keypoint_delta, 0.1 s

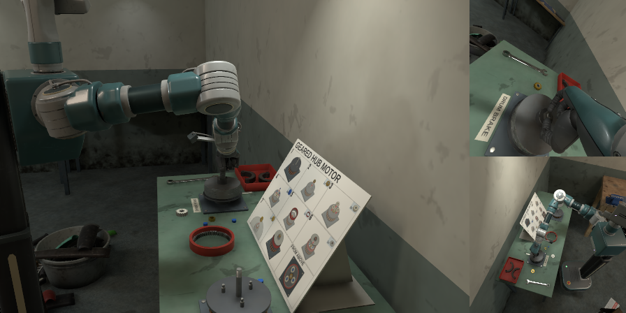R -36 495 1238, 1 100 0, 3 0 100, 5, tips 17 33 106, 18 61 108, 7 45 63, -10 43 56, -22 42 51. Base. Camera 585, 0 32 95, 100 -1 0

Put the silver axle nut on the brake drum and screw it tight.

R500501498494500506502500494t500505498i501493496m500500500r500500500l501500500 B500500500
